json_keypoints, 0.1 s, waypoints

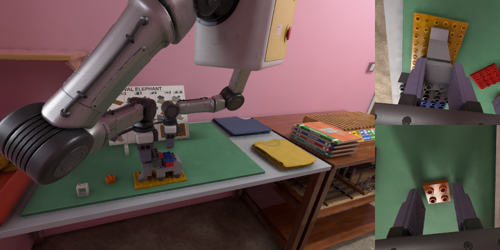R 342 -75 36, 0 0 -100, 70 -71 0, 39. L 249 181 121, 0 0 -100, 80 -60 0, 31. Base. Camera -194 586 486, 51 -77 -38, -83 -56 4
{"right": {"points": [342.2, -75.1, 156.2, 321.2, -54.1, 36.3, 362.2, -95.9, 36.1]}, "left": {"points": [248.9, 181.2, 240.9, 269.3, 165.8, 120.9, 229.0, 196.3, 120.8]}, "base": [0.0, 0.0, 0.000]}

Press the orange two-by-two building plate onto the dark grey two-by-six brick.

{"right": {"points": [342.3, -74.9, 151.9, 335.0, -67.6, 31.9, 349.0, -81.9, 31.8]}, "left": {"points": [249.2, 181.5, 233.9, 257.2, 175.1, 113.9, 241.1, 187.0, 113.9]}, "base": [-0.1, -0.2, 0.000]}
